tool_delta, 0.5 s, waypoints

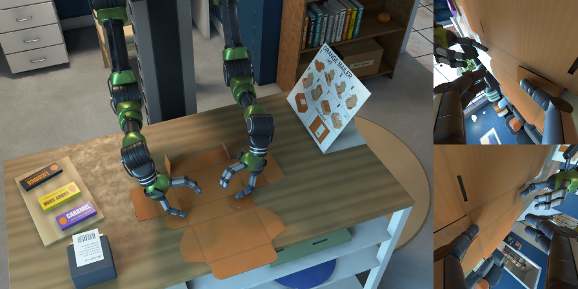R -107 1182 960, 86 50 -6, 48 -78 40, 79, tips 0 -55 145, 12 41 147, -12 41 147. L 31 1193 1009, -61 50 -61, 63 78 1, 57, tips 0 34 145, 12 -41 147, -12 -41 147. Base. Camera 1241, -1 70 72, 100 2 0

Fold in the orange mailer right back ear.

R481438415500500500499t500502501i500501500m500501500 L505503507500501499519t500519501i500500500m500500500 B500499500
